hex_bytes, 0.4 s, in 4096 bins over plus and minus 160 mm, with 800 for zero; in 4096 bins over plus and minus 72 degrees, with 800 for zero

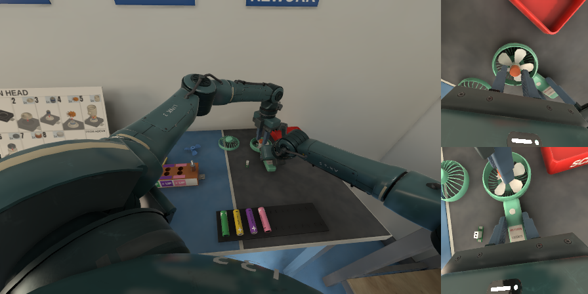R 196 420 446, -4 82 58, 100 0 7, 33. L 187 394 540, -1 100 0, 48 0 -88, 31. Base. Head 42 39. Camera 441, 0 63 78, 100 0 0

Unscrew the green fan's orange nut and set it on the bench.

800800800800800800FE98037FD8017FF800D3BB8A800800800800800
